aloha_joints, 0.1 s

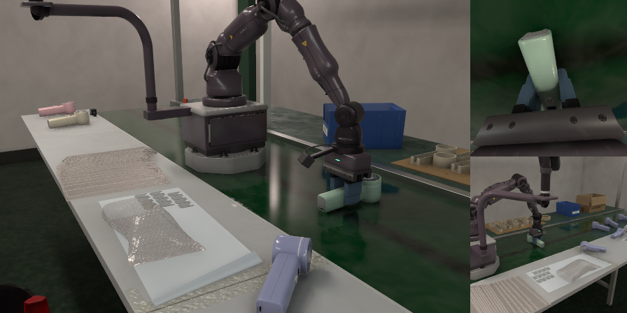R joints 3 60 15 89 -23 34 -66, 450 57 763, 0 0 -100, -100 1 0, 30. Camera 1130 -602 1114, -84 47 -27, 49 87 -2
[0.061, 1.049, 0.258, 1.553, -0.402, 0.594, -1.154, 0.31]

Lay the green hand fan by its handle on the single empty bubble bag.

[0.064, 1.037, 0.261, 1.560, -0.400, 0.600, -1.158, 0.00]
